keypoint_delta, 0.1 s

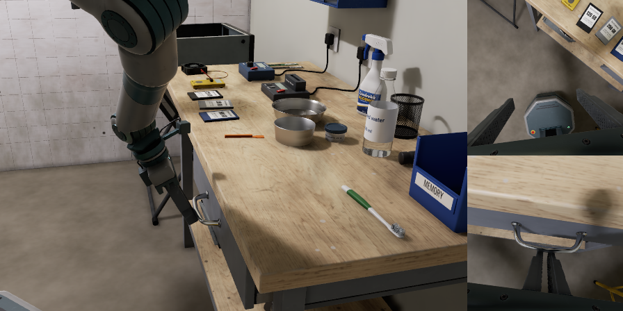R -87 565 917, 42 90 11, 25 0 -97, 10. L -388 171 1373, 0 100 0, 86 0 -51, 128. Camera 603, 1 41 91, 100 -2 0

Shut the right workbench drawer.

R531498509513494506515494497 L500500500
